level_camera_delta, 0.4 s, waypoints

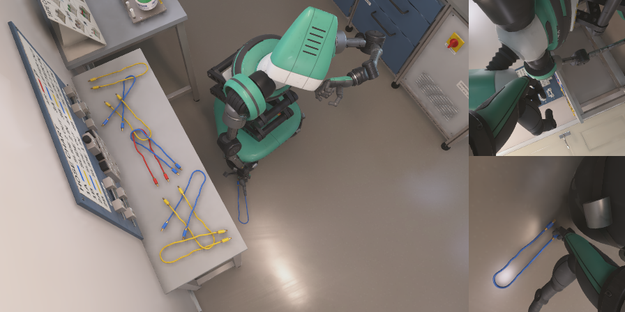R 11 2127 608, 18 69 -70, -9 72 68, 96, tips 15 -36 106, 23 130 107, 3 129 109, -12 131 104, -30 124 84. L 333 1298 732, -45 30 -84, 88 0 -47, 14, tips 18 -26 106, 17 -68 108, 6 -43 74, -10 -40 66, -21 -39 60. Base. Camera 2209, -2 93 36, 100 2 0

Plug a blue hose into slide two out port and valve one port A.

R490501499500501501500t499500500i479490502m520504496l500501498 L500500500500500500499t500500500m500501500r500501500l500500499 B500500500
